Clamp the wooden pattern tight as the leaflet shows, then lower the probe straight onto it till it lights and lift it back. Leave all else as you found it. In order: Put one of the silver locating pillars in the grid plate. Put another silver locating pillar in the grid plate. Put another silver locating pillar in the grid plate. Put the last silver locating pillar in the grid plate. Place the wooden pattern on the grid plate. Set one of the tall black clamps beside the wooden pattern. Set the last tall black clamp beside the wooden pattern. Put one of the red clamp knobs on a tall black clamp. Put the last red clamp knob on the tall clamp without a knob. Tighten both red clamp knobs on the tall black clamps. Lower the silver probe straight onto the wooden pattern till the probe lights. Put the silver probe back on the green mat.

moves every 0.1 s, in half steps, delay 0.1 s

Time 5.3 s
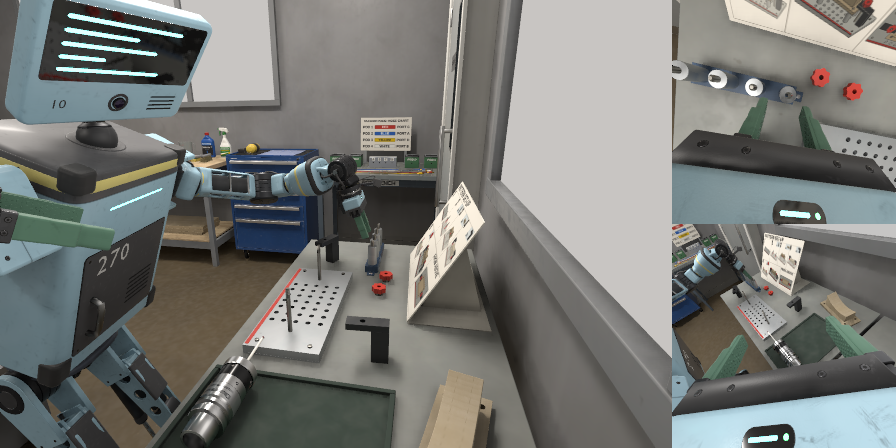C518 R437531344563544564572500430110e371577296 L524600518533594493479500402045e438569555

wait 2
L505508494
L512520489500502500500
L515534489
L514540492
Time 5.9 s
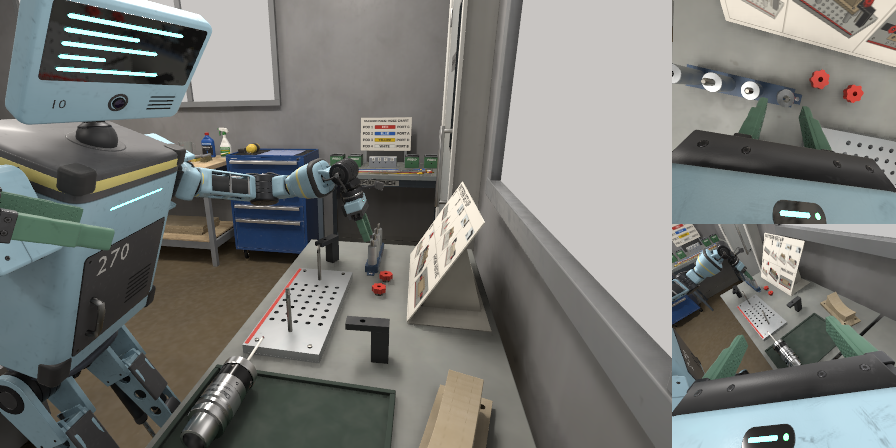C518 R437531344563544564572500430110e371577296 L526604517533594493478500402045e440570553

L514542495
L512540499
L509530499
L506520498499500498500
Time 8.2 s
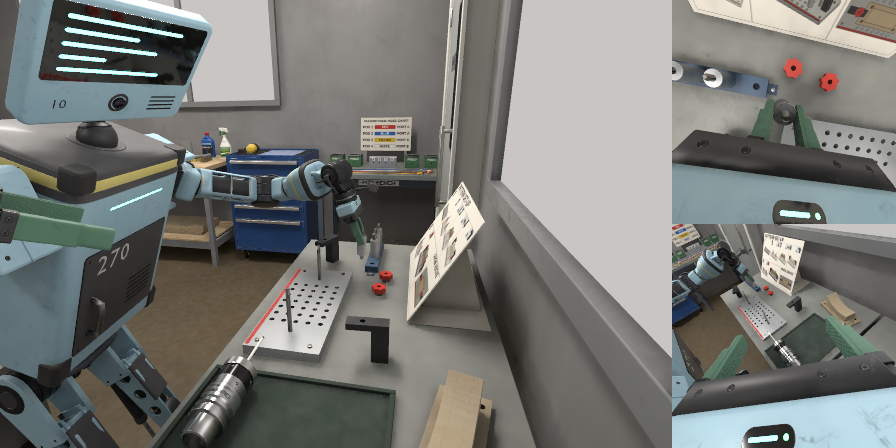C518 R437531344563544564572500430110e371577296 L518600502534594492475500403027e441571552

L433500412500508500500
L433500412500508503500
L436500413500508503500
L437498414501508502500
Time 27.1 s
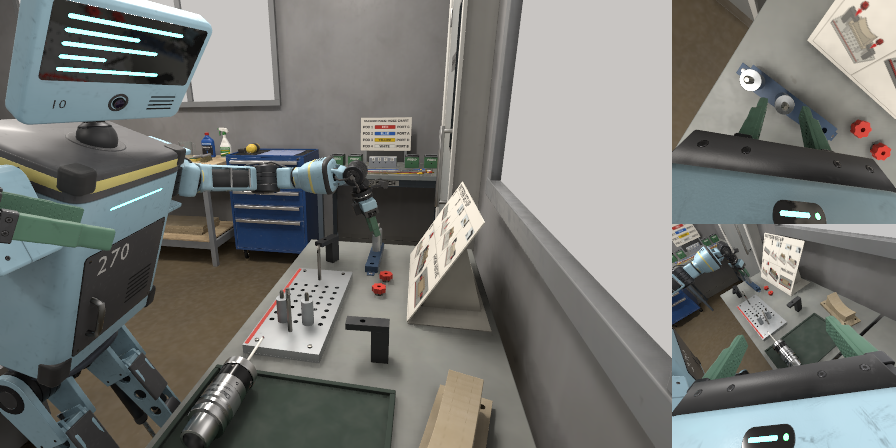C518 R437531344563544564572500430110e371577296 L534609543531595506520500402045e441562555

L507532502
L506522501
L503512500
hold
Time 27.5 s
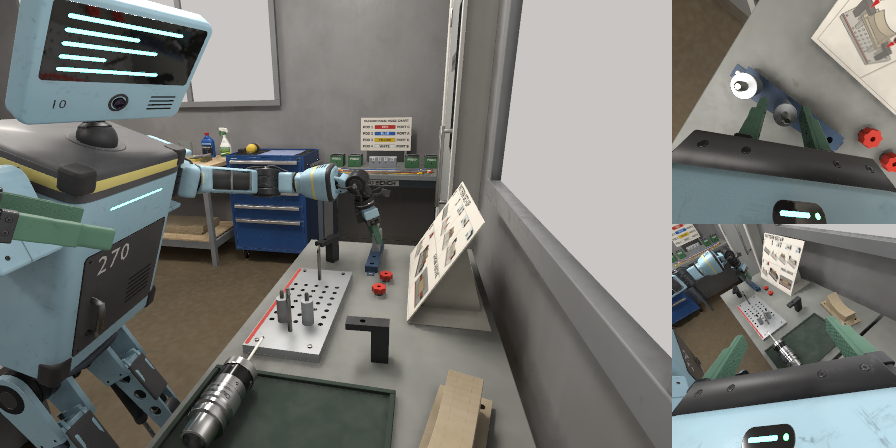C518 R437531344563544564572500430110e371577296 L535615543530595506520500402045e442564553

hold
L500500500500500500460
L500500500500500500460
L500500500500500500460
L500500500500500500472
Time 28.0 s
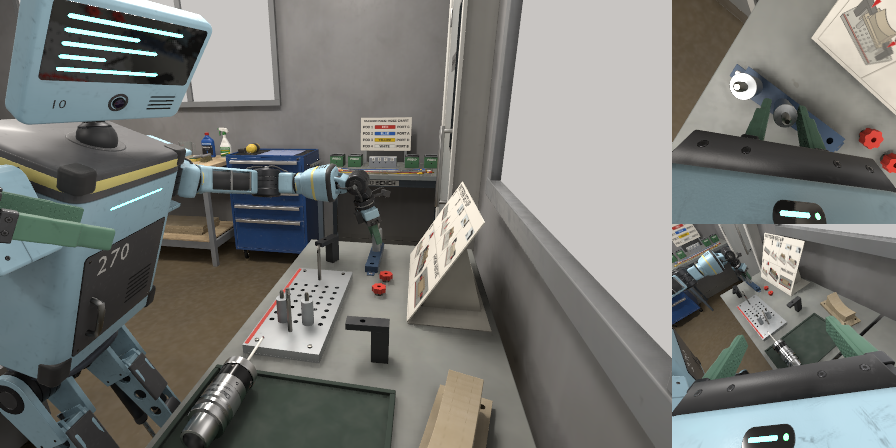C518 R437531344563544564572500430110e371577296 L535615543531595506520500402028e442564553

hold
hold
L500478500
L496456498
L483444487
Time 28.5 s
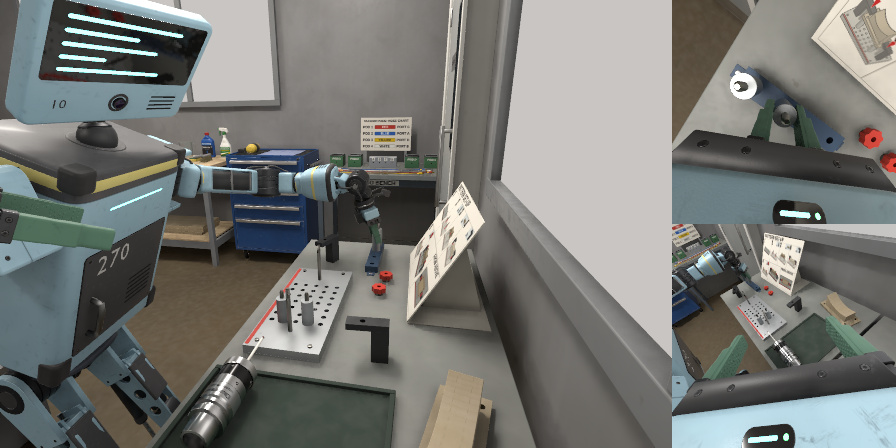C518 R437531344563544564572500430110e371577296 L535612543531595506520500402027e442562554

L466444473
L447450457
L433458445
L422466438
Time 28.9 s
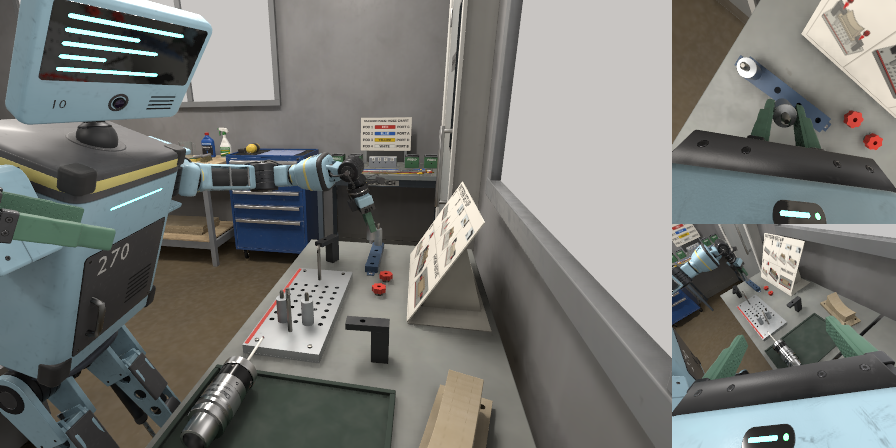C518 R437531344563544564572500430110e371577296 L528601538531595507520500402027e438560558

L418468436e472486526
L420472437e478484521
L421476436
L418480436500500503500
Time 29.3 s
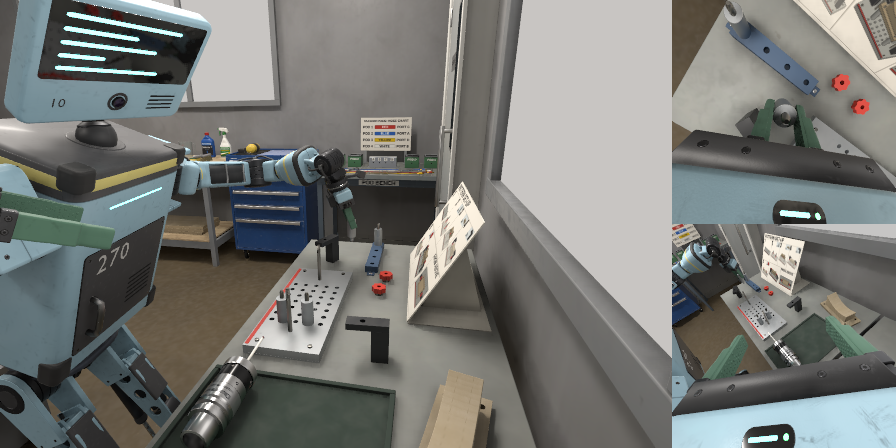C518 R437531344563544564572500430110e371577296 L509594523531595507520500402027e431557565

L420476435
L420478435
L420482432
L422484431
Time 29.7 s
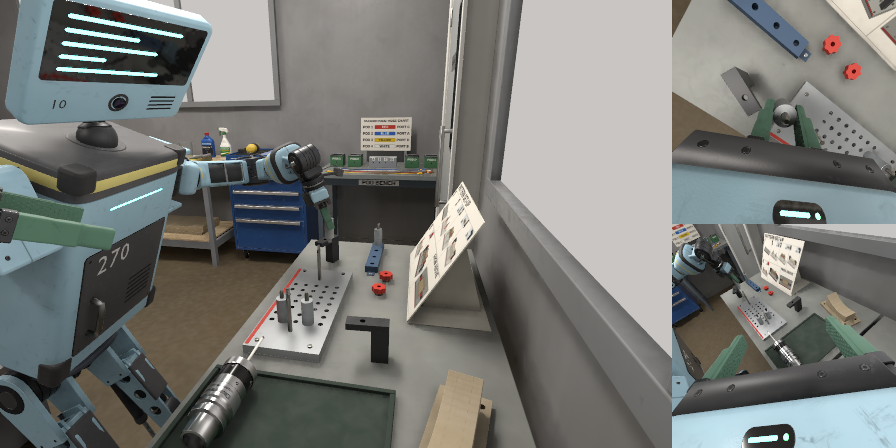C518 R437531344563544564572500430110e371577296 L491589509531595507520500402027e430556566

L424488427501502502500
L433496425e536500468
L445508429500500503500e538490467
L474524440e535498467
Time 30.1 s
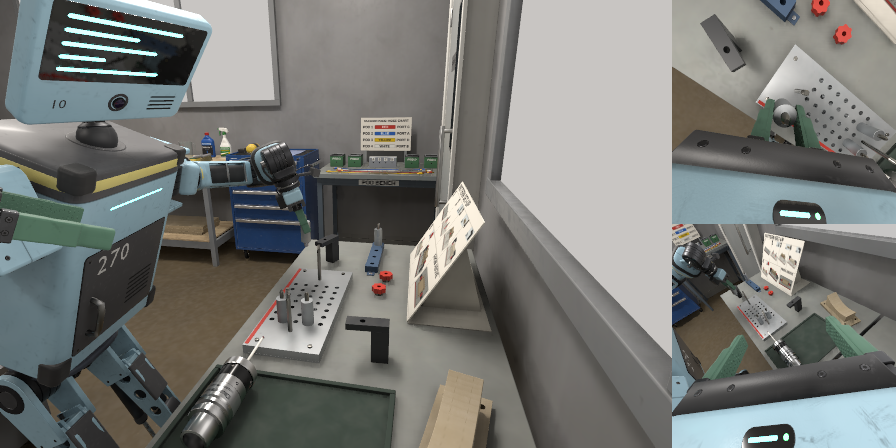C518 R437531344563544564572500430110e371577296 L478587495531595507520501402027e435556562

L501544454e529516469
L521564465
L528576474
L519568486
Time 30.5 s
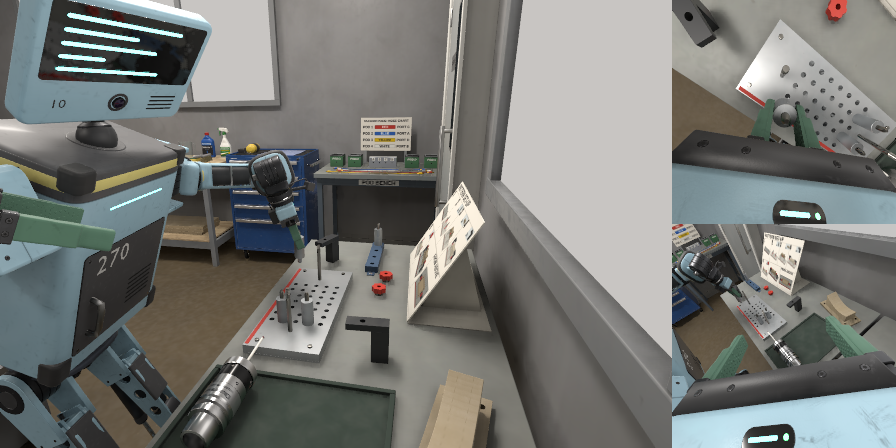C518 R437531344563544564572500430110e371577296 L477598484530595507520501402027e442561554

L506548495
L502526499
L500512500
hold
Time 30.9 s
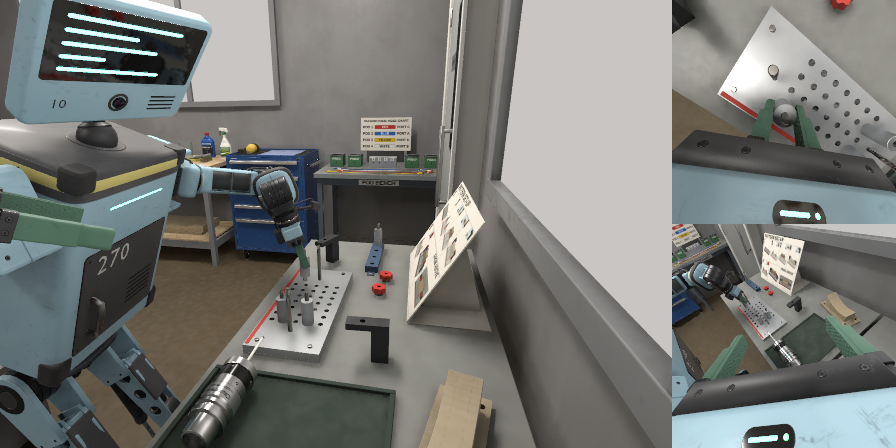C518 R437531344563544564572500430110e371577296 L479607482530595506520500402027e442564553

hold
L500500500
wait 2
L500502500
L500506500
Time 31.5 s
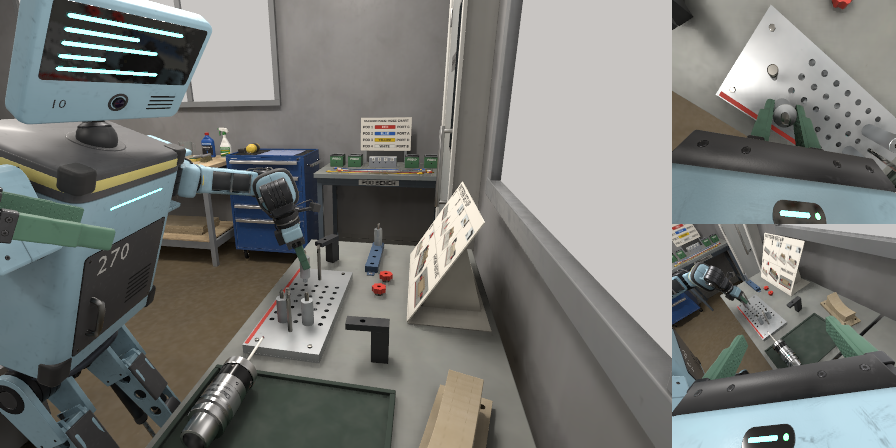C518 R437531344563544564572500430110e371577296 L479608482530595506520500402027e442565553

L500508500
L500510500
L500510500
L500510500
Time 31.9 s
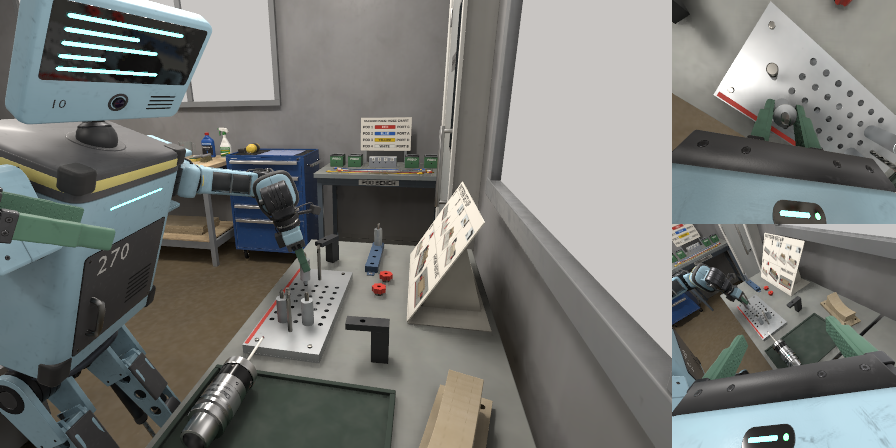C518 R437531344563544564572500430110e371577296 L479610482530595506520500402027e441566553

L500510500
L498510501
L500510500
L500510500
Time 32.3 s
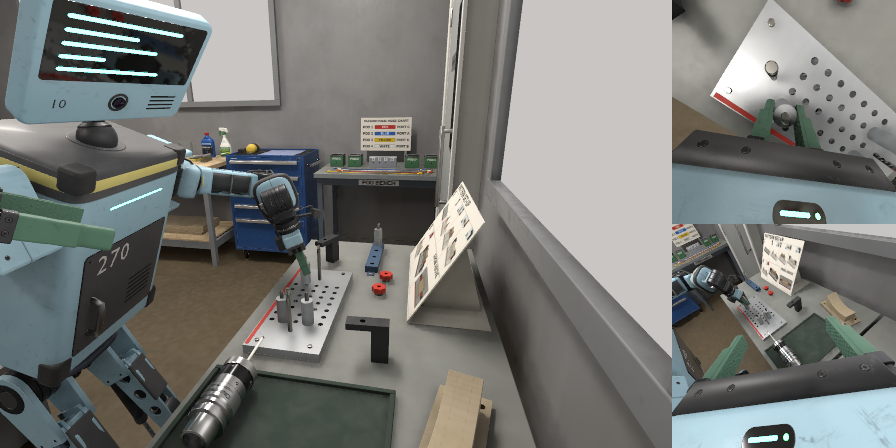C518 R437531344563544564572500430110e371577296 L479612482531595506520500402027e441567553

L500510500
L498510501
L498510501
L500510500
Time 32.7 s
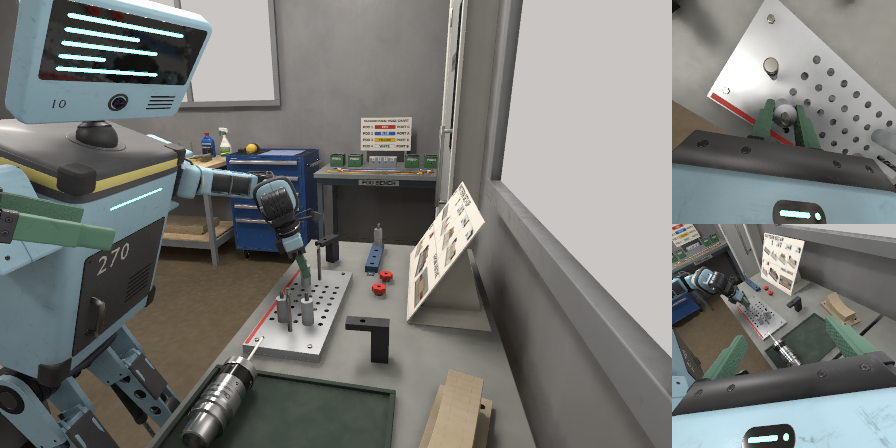C518 R437531344563544564572500430110e371577296 L479614482531595506520500402027e441568553

L500500500500500500500
hold
L500500500501500502500
hold
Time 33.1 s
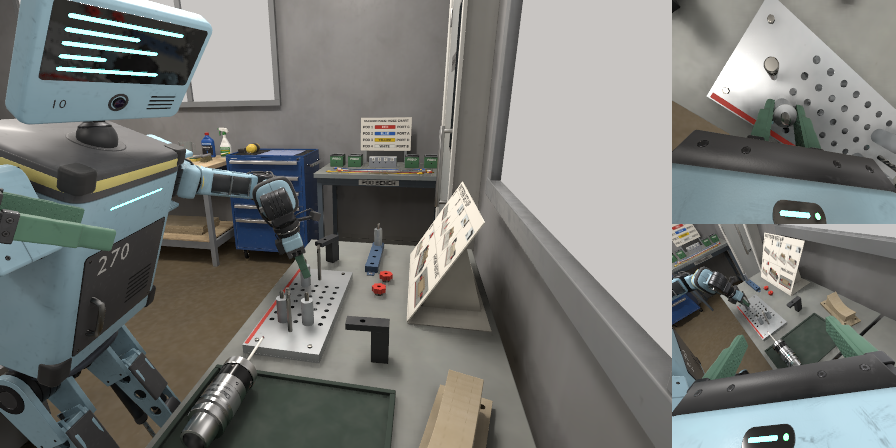C518 R437531344563544564572500430110e371577296 L479614482531595506520500402027e441568553

hold
hold
L500500500500500500518
hold
hold
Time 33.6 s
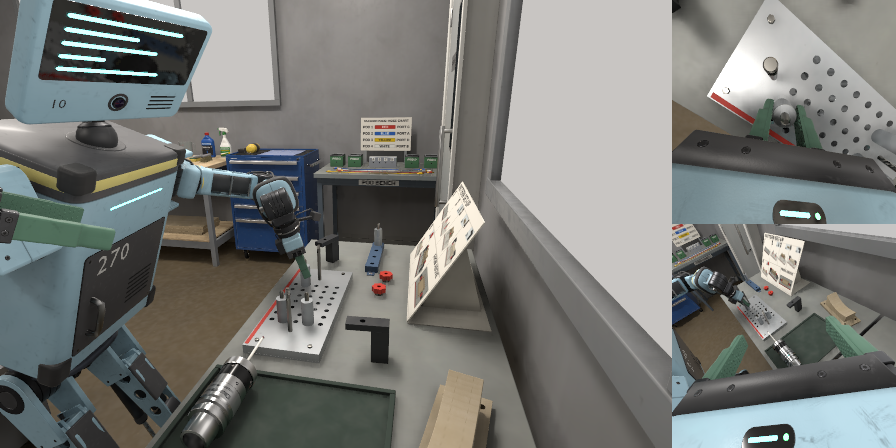C518 R437531344563544564572500430110e371577296 L479614482531595506520500402044e441568553

hold
hold
L496484501
L490462500
L490436500500498500500
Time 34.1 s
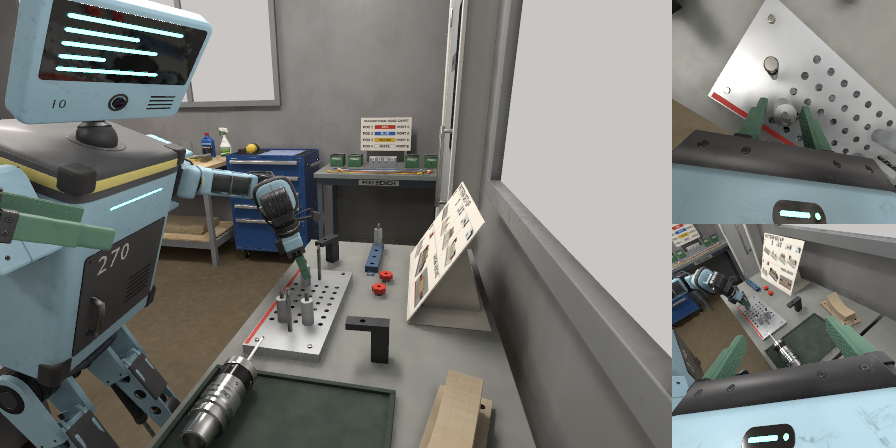C518 R437531344563544564572500430110e371577296 L478613482531595506520500402045e441567553

L490416503500496500500
L505416521500494500500
L529432546500492500500
L548454566500490500500
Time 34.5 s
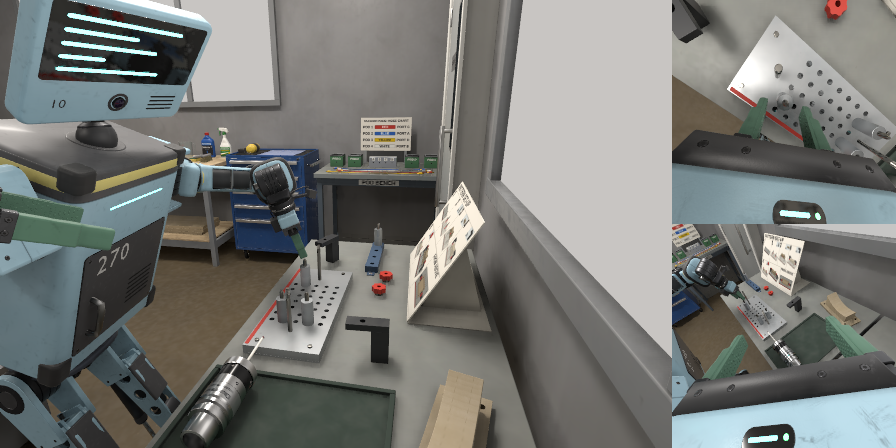C518 R437531343563544564572500430110e371577296 L477597484531595507522500402045e442561554

L559474578500488500500
L565490582500488500500
L566500583502486499500e473486527
L567504585500486497500
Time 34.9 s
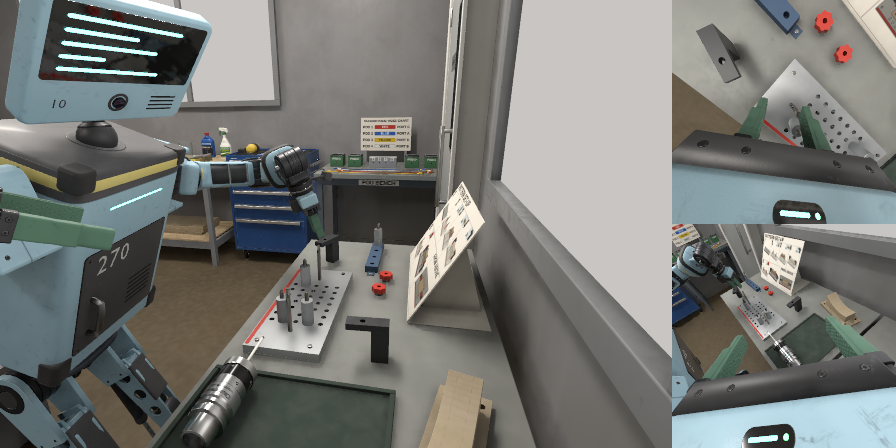C518 R437531344563544564572500430110e371577296 L491590502530595510532500405045e435556562

L567502585500486497500
L566502583502484499500
L566502583502484499500
L567504582500486497500
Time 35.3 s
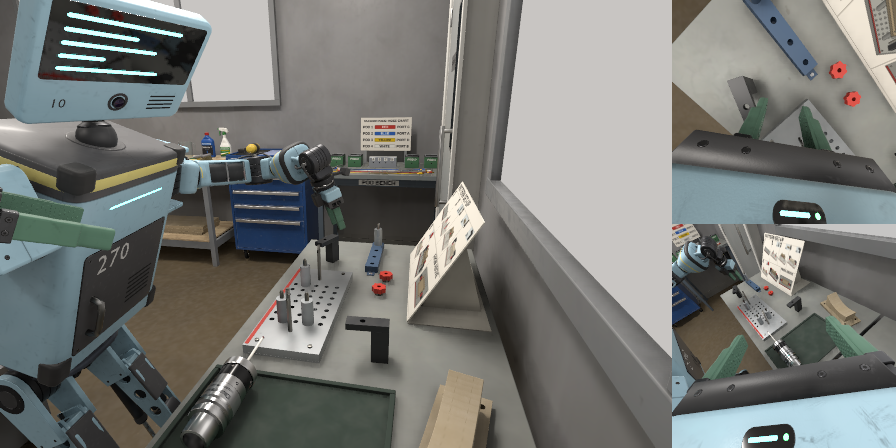C518 R437531344563544564572500430110e371577296 L504591518529595514541501409045e433555564

L567504582500486497500
L567504582500486497500
L567506582500488497500
L566514580502488499500
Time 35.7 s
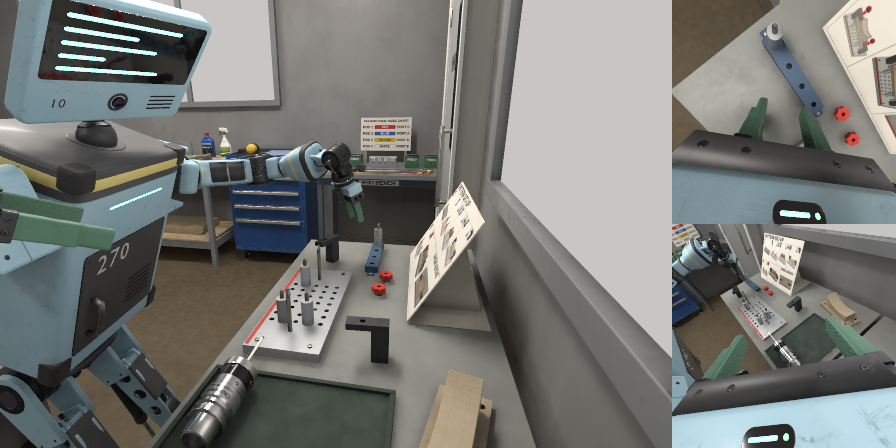C518 R437531344563544564572500430110e371577296 L520592539528594517552500414045e436555561

L563522576502490499500
L551528557500492497500
L533530535500494497500
L517524517
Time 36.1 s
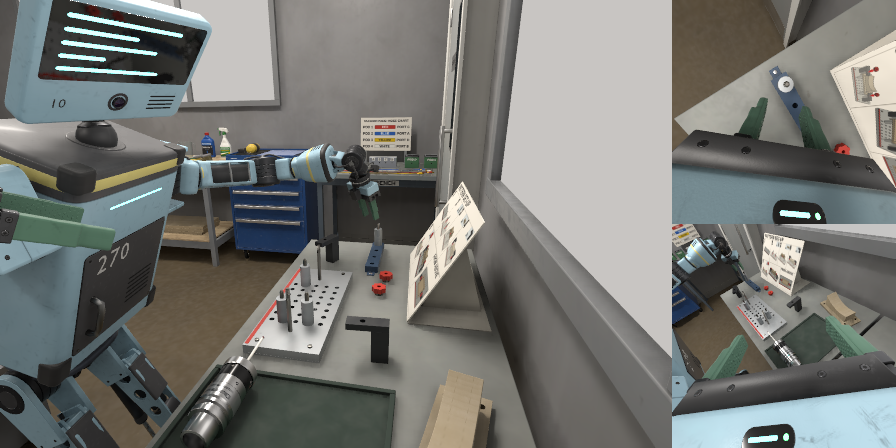C518 R437531344563544564572500430110e371577296 L531596553527594519557500418045e441555556

L508512504
L503504500502500499500
hold
L500502500
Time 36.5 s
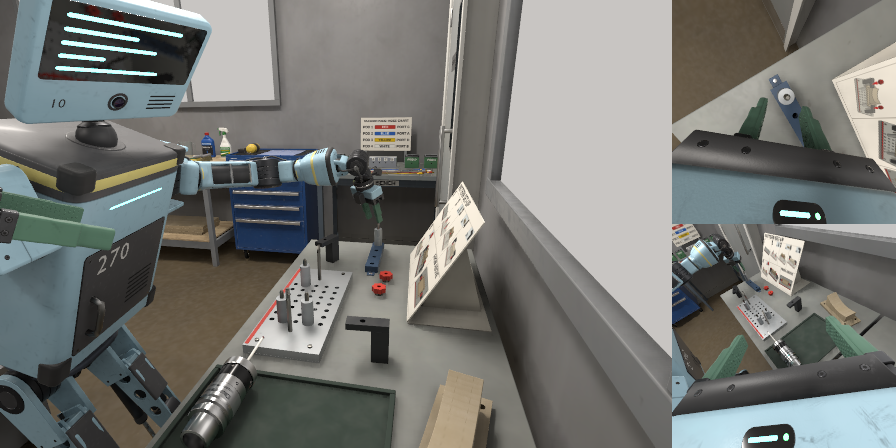C518 R437531344563544564572500430110e371577296 L534599555527594520558500419045e442556555

hold
hold
L506512498
L510526500
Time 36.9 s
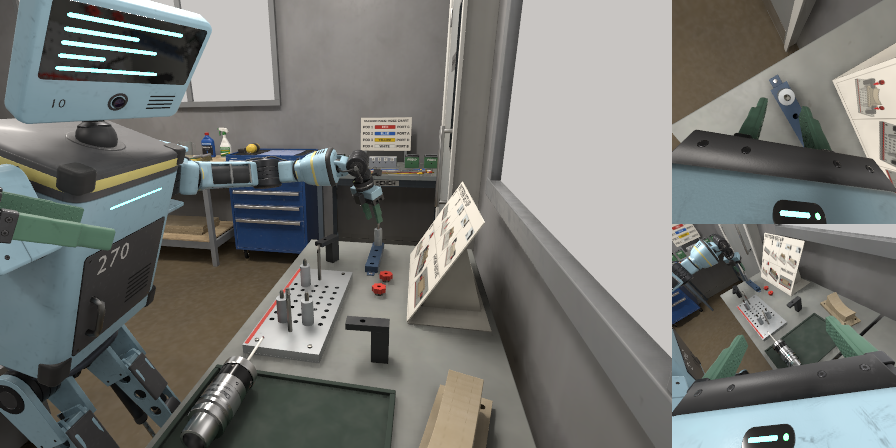C518 R437531344563544564572500430110e371577296 L534600555528594520558500419045e443556554

L512540503
L514544505502500499500
L512544506
L509540506
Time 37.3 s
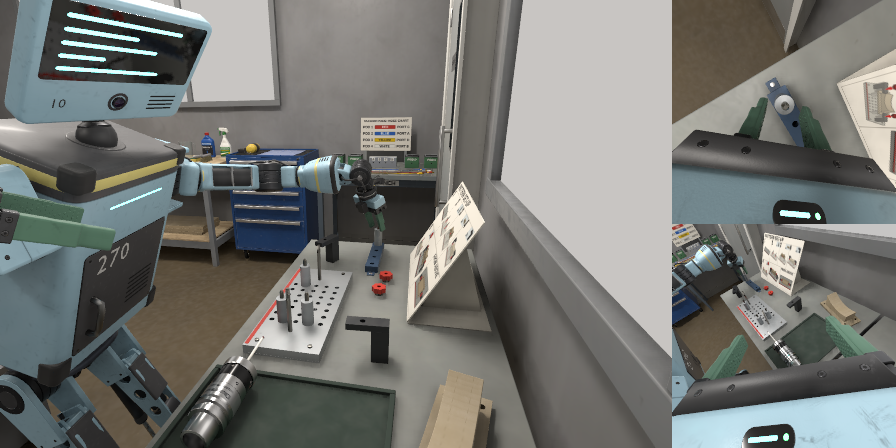C518 R437531344563544564572500430110e371577296 L537610556528594520558501418045e444560551

L506530505
L505522504
L504512502
hold
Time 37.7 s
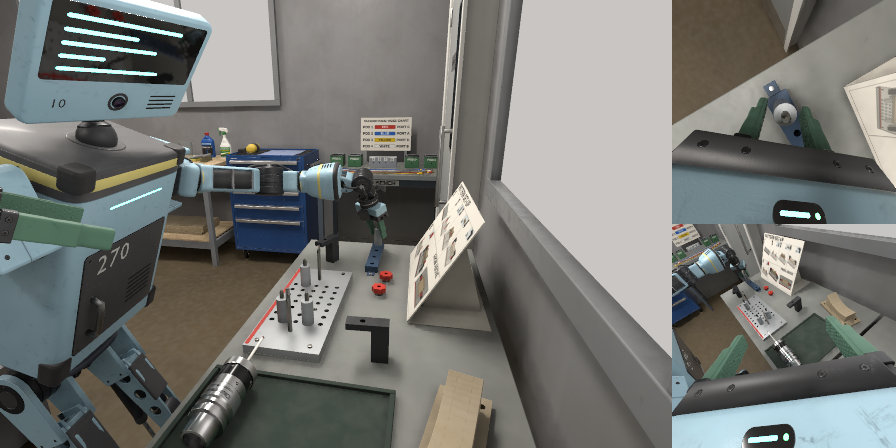C518 R437531344563544564572500430110e371577296 L538615557528594520558501418045e445562550

L500500500
L498500501500500500460
L498500501500500500460
L500500500500500500460
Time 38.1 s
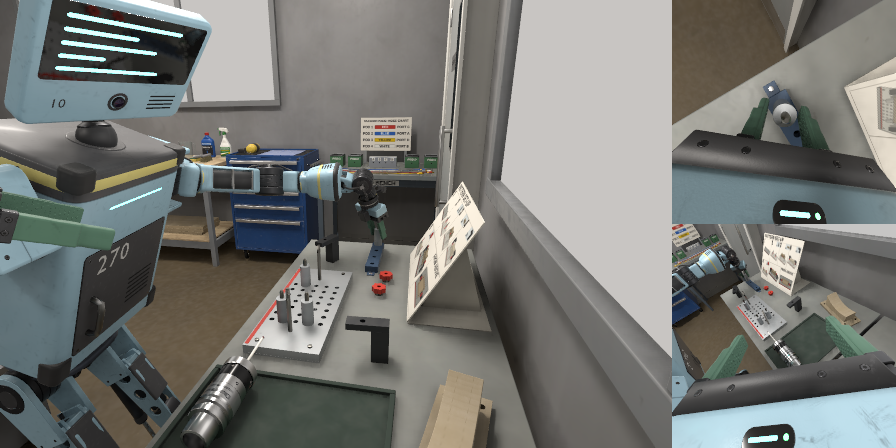C518 R437531344563544564572500430110e371577296 L538615557528594520558501418034e445562550

hold
hold
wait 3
L500476500
L499452496
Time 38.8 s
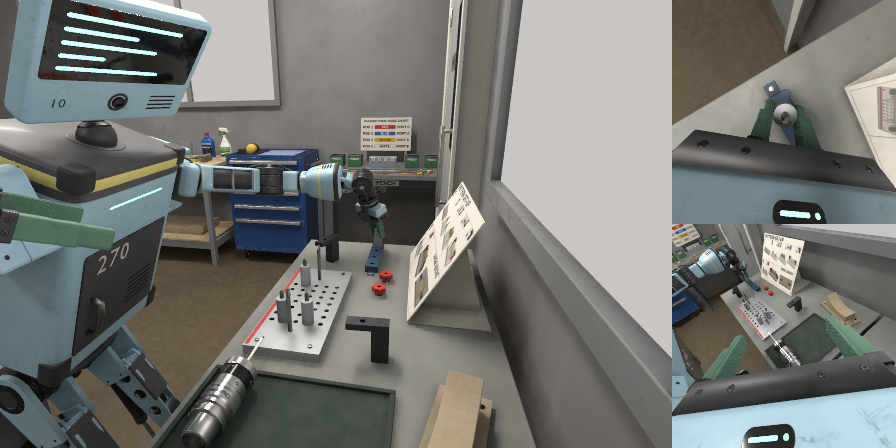C518 R437531344563544564572500430110e371577296 L538613557528594520558501418027e445561550

L491436477
L479434451
L469438431
L463444416e491480514
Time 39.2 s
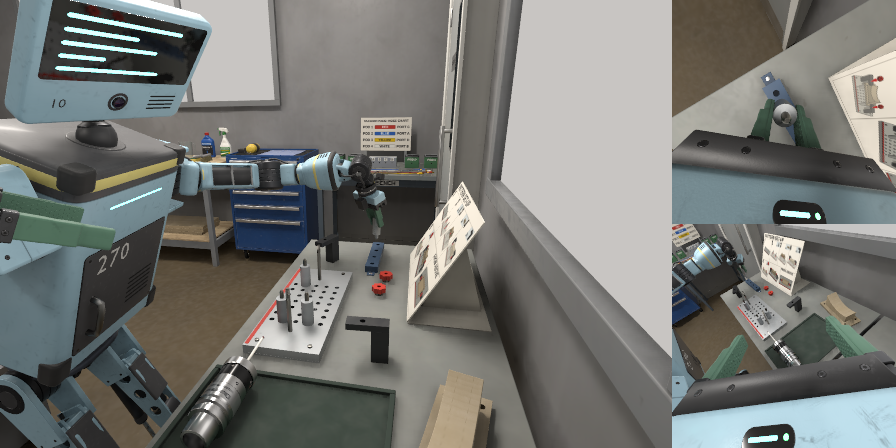C518 R437531344563544564572500430110e371577296 L534599548528594521558500418027e443557553

L460450408
L459454406
L458458402
L458460402
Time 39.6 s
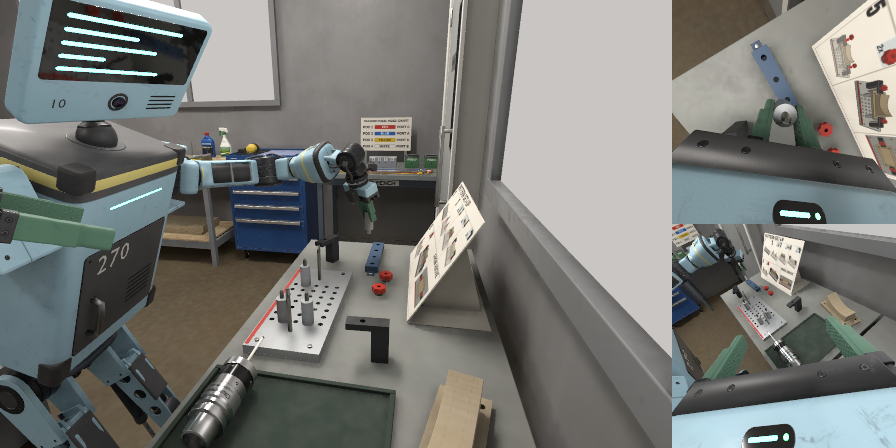C518 R437531344563544564572500430110e371577296 L525589527529594521558500419027e444554554

L458460402
L458458405
L458454405e523474473
L454450407e521450475
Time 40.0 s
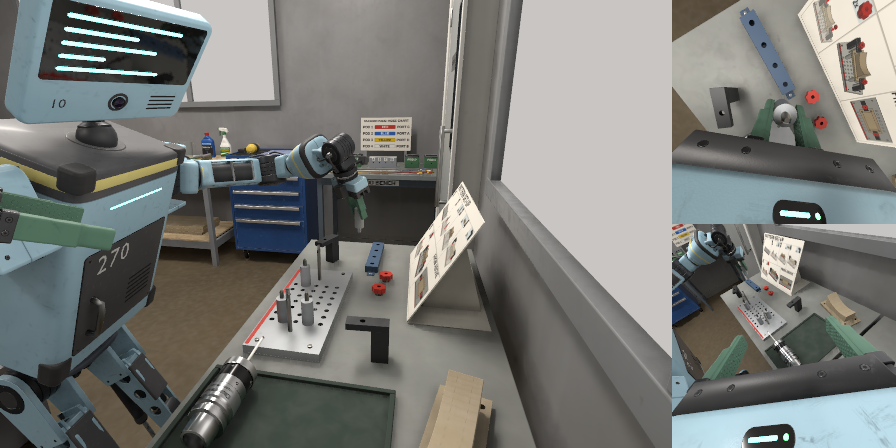C518 R437531344563544564572500430110e371577296 L516580507529594520558500419027e448551548

L452446411e520434470
L451440417e514428472
L448432426e510420470
L450430438e501414474
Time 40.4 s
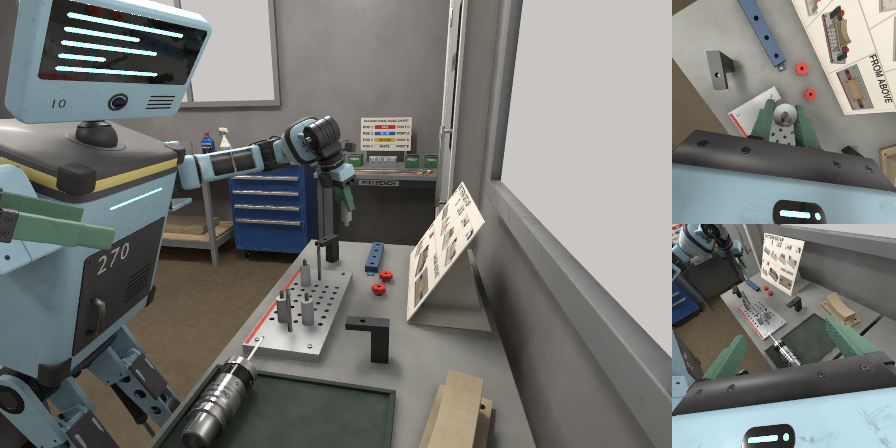C518 R437531344563544564572500430110e371577296 L505567489529593521558500419027e451535542

L453442453498500501500e491418484
L456468467e488438494
L465518479e490468503
L474566484e496500508
